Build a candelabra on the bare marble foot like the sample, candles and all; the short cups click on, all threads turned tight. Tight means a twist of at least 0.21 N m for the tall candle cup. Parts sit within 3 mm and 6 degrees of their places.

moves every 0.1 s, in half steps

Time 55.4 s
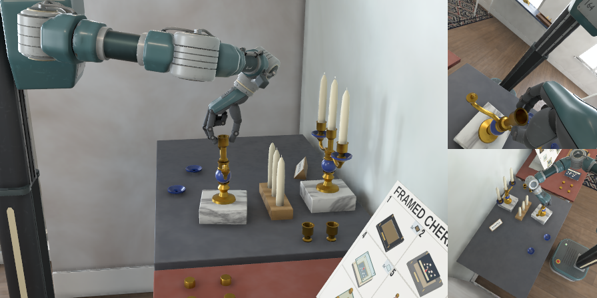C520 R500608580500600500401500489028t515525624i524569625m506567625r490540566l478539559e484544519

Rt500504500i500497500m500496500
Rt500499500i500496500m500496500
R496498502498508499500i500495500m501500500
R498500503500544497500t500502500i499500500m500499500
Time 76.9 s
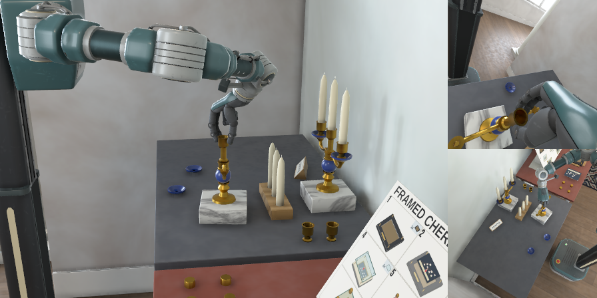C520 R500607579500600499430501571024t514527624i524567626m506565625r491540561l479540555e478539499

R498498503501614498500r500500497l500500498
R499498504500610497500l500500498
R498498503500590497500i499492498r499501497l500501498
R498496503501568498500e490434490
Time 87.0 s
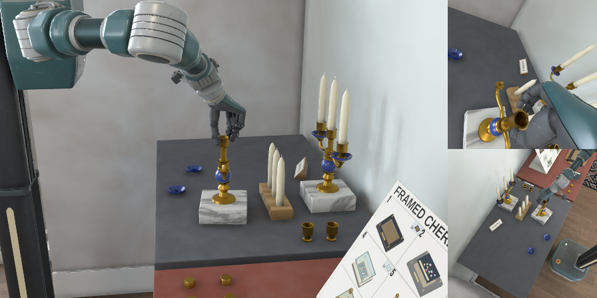C520 R500608579500600499559501580035t515521624i524571625m506572625r490541564l478540557e470527486

R499500502502450501500
R499498502502452501500t500501500r500500502
R499498502500452500500r500499501
R500498503500452500500r500499501l501499501e503518500
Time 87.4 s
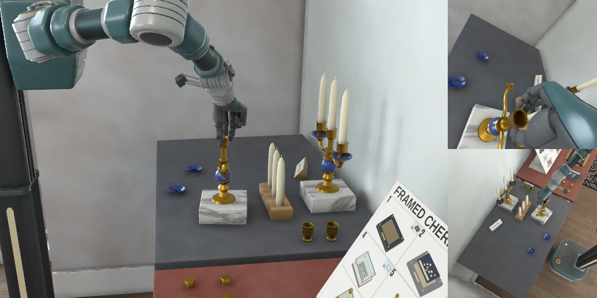C520 R501608579500600500529500596035t515522624i524571625m506572625r490540566l478540559e470519489

R497500505500450500500e499560484
R493502503500450503500
R494500501499448502500
R497498505500434500500
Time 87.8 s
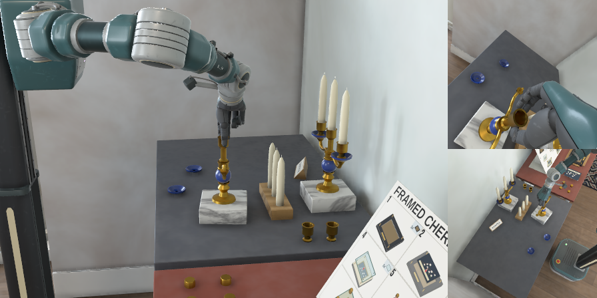C520 R501608579500600499494501600034t515522624i524572625m506572625r490540566l479539560e471530487

R497500505502412501500
R495502504502396501500
R495500504502390501500e541528578
R495500504499388502500
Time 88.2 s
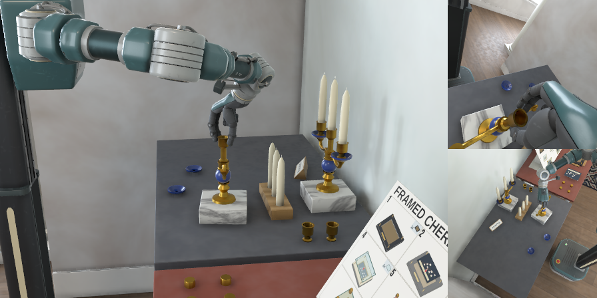C520 R500608580500600501429500571034t515522624i524572625m506572625r490540566l479539560e477539497

R498498503499386502500
R496500502499386502500e532504598
R496500499500386500500
R498500499498414499500
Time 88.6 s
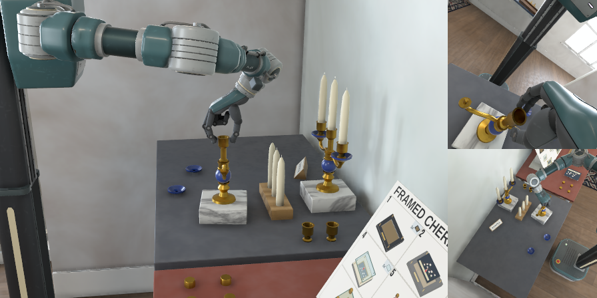C520 R499608581499600501400499499034t515522624i524572625m506572625r490540566l479539560e483540516

R498502499498456499500
R500500497497488498500
hold
hold
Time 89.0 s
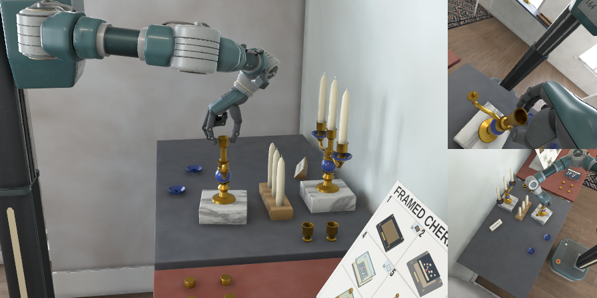C520 R500608580500600500401500489034t515522624i524572625m506572625r490540566l479539560e484540520

Rt500505500i500496500m500495500
R498500499
R498500496500502500500t500505500i500496500m500495500
Rt500501500i500496500m500495500
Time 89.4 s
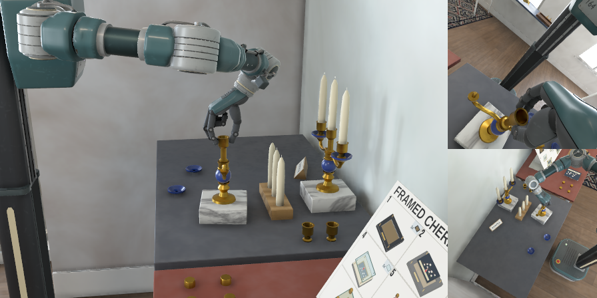C520 R500608579500600500401500489027t514526625i524568625m506567625r490540566l479539560e484540520

R498498499500502500500i499500500m500499500
Rt502507498i500498499m500498499r500500499l500500499
R499500502498528499500t502513497i499496499m500496498r500500497l500500497e495496482
R499500502500570497500t502515496i500494498m500494497l501500497
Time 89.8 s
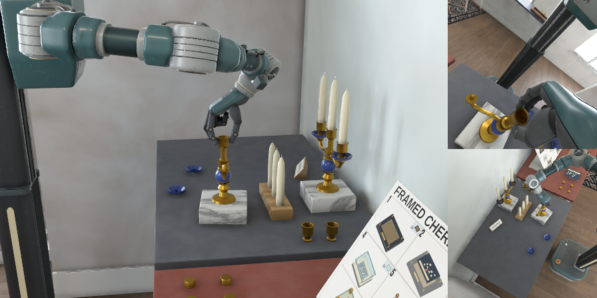C520 R500608580500600499400500503025t515527624i524568625m506566625r490540564l479539558e484540518

R499498502500600497500r500500497e481500426
R497498500501610498500i499493499m499493498r500500497l501501497
R499498502501614498500e465494407
R498498503501614498500t503513497r500500497l500500498
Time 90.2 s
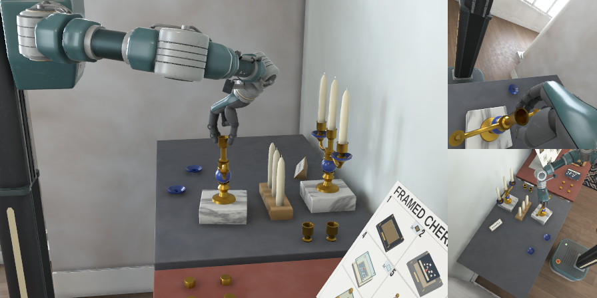C520 R500608579500600499431500573024t514528624i524567625m506566625r490540561l479540554e478539501

R498498503500612497500i499493498r500500497l500500498e460474421
R499496504500610497500
R498496503501598498500e471446455
R498498503501576498500r500501498l500501498
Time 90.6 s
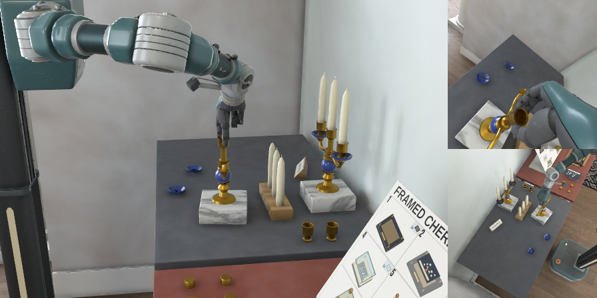C520 R501608579500600500496500600024t515527624i524567625m505565625r490540559l479540553e471532487

R498498503500558497500
R499496504500552497500
R499496502501550498500t502515496i499494499m501496498r499501499l500501499
R498498503500552500500e497484498
